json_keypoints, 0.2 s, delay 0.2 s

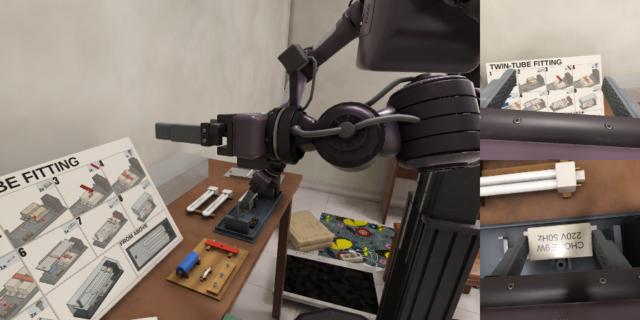R 395 -63 31, 51 -6 -86, -14 -99 -1, 80. L 380 355 361, 98 -21 -7, -22 -97 -14, 110. Base. Camera 214 703 454, 25 -90 -35, -96 -28 2
{"right": {"points": [334.2, -55.5, 134.7, 401.7, -13.9, 31.8, 387.9, -112.5, 31.0]}, "left": {"points": [262.4, 379.9, 369.1, 365.5, 292.3, 351.5, 393.5, 417.9, 369.5]}, "base": [0.0, 0.0, 0.000]}

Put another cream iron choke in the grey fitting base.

{"right": {"points": [331.3, -56.0, 142.9, 399.1, -8.9, 39.7, 384.2, -118.4, 39.1]}, "left": {"points": [264.1, 380.5, 367.9, 367.1, 292.9, 349.3, 394.9, 419.0, 364.2]}, "base": [-0.1, -0.1, 0.000]}
